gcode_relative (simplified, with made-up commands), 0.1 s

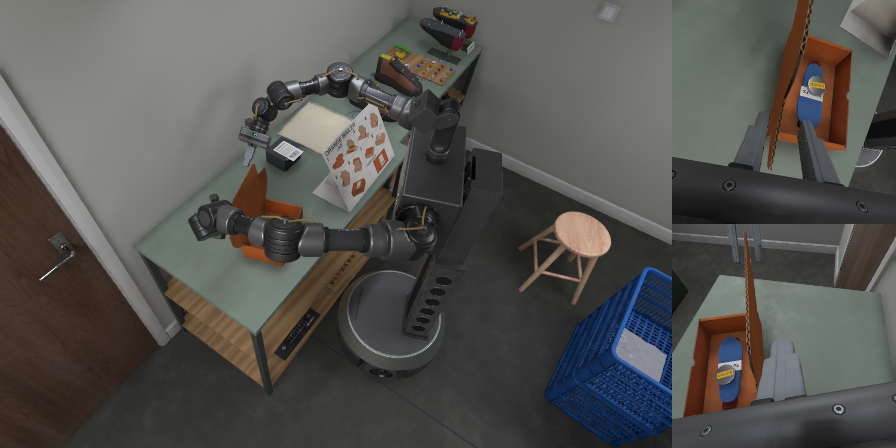R 697 -32 280, 12 80 -58, 99 -4 15, 0. L 665 210 228, -9 -64 -76, -100 4 9, 30. Base. Camera 195 1020 1443, 8 -59 -80, -97 -22 6

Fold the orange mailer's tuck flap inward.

T1 G91 G1 X0.7 Y23.0 Z-1.2 A0.0 B0.0 C0.0 S1.0
T2 G91 G1 X-1.6 Y-11.1 Z-12.7 A0.1 B-0.1 C-0.1 S10.8
